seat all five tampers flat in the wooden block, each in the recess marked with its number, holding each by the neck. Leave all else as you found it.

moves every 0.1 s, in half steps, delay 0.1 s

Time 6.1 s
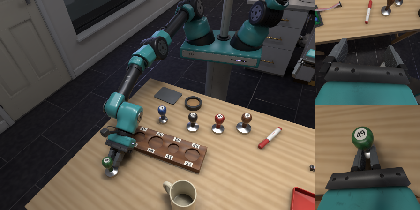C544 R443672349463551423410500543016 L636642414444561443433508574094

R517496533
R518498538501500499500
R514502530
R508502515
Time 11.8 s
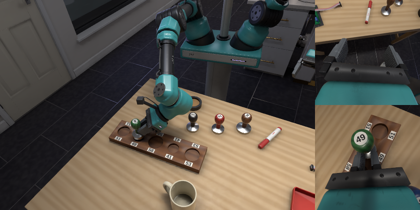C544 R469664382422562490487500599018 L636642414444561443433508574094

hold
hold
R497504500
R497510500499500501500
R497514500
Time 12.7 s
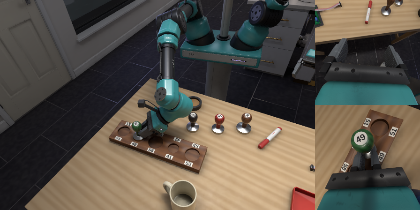C544 R469669382422561489487500599018 L636642414444561443433508574094

hold
hold
R500502500500500500514
hold
hold
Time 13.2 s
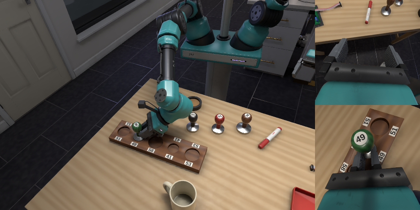C544 R469669382422561489487500599023 L636642414444561443433508574094

hold
hold
hold
R520486501500500497522
R542468502
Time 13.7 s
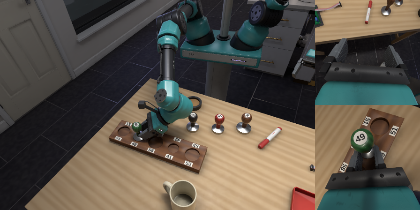C544 R469669382422561489487500599032 L636642414444561443433508574094

R565454504500498494500
R580456506502498493500
R590454505500498492500
R593460505502498490500
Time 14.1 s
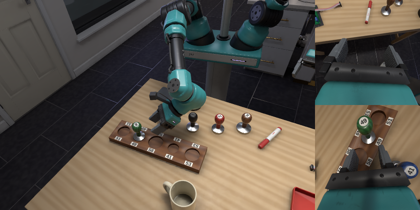C544 R484659383424565489485500599054 L636642414444561443433508574094

R597462507502498490500
R599470505503498492500
R599472505503498492500
R600476504502498490500
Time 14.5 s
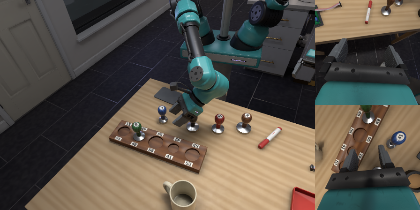C544 R505652385429570488484500599054 L636642414444561443433508574094

R602482505500498492500
R603486507500498492500
R602490505502498490500
R602494505502498490500
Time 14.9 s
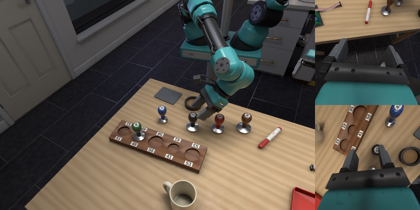C544 R528648386434574488482500598054 L636642414444561443433508574094

R604500506502498490500
R604502506502498490500
R604506506500498492500
R604510506502498493500
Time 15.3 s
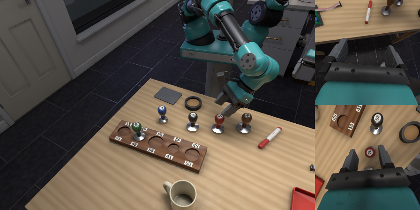C544 R553648388440579488480500598054 L636642414444561443433508574094

R602516505503498492500
R602518505502498490500
R596520505500498492500
R582518504502498493500
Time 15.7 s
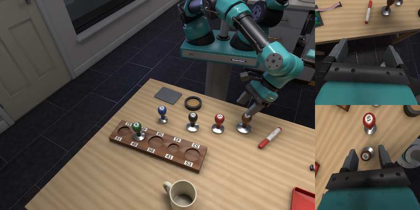C544 R572651390444582488479500598054 L636642414444561443433508574094

R562512503500498494500
R545506502
R524502500
hold
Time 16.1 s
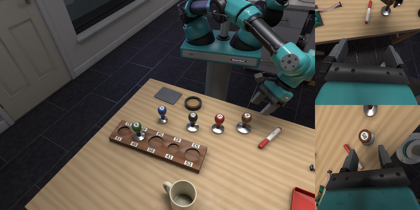C544 R585653391447584488478500598054 L637642414444561443433508574094

hold
hold
R492520500
R483542496
R478560493
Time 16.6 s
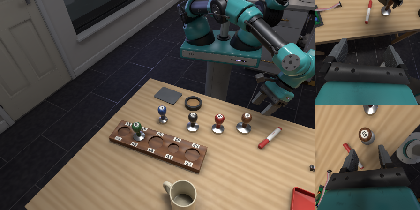C544 R585655391447584488478500598054 L637642414444561443433508574094

R476562492
R475562493
R479552495500500500481
R485538495
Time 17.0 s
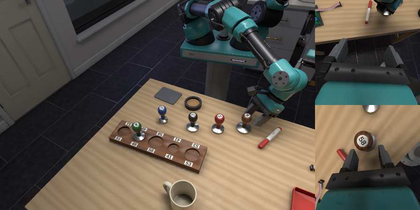C544 R580668389447584488478500598054 L636642414444561443433508574094

R489526497
R496512498
hold
hold
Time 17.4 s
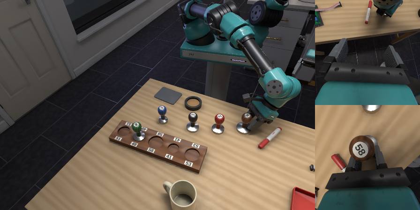C544 R577674388447584488478500598035 L636642414444561443433508574094

hold
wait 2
R500500500500500500492
hold
hold
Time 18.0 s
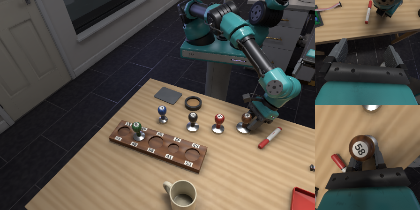C544 R577674388447584488478500598027 L636642414444561443433508574094

hold
R500498500500500500486
hold
R500500500
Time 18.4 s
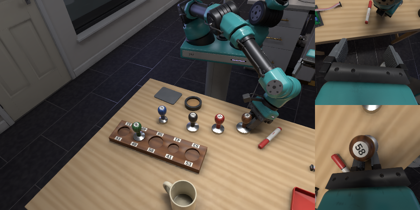C544 R577674388447584488478500598018 L636642414444561443433508574094

hold
R500500500500500500494
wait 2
R491486487
R477470472
R456460454
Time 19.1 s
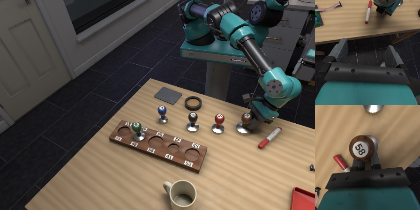C544 R576672386447584488478500598018 L636642414444561443433508574094

R438460440
R424466439
R421470445
R426478459
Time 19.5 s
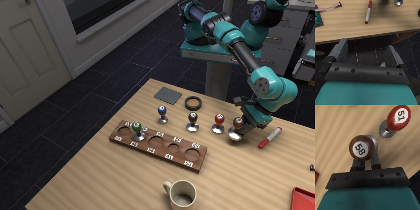C544 R562664374448584489478500598018 L636642414444561443433508574094

R435484472
R440486478
R433486482
R414486488
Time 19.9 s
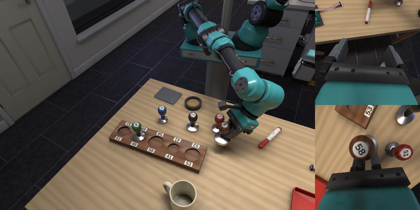C544 R548661368447584488478500598018 L636642414444561443433508574094

R397484493
R395486503
R399490510
R396494518
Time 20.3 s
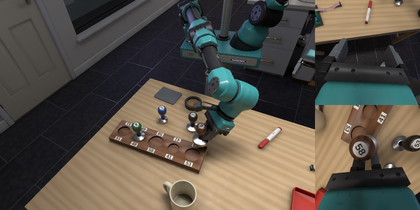C544 R526659367447584488478500598018 L637642414444561443433508574094

R395502524
R394506531
R398512530
R408518523
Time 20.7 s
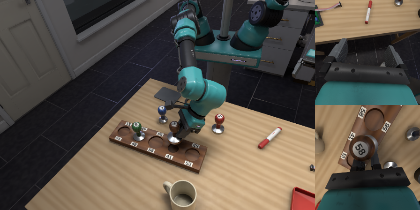C544 R501660372447584488478500598018 L636642414444561443433508574094

R421524517
R440522508
R463516501
hold
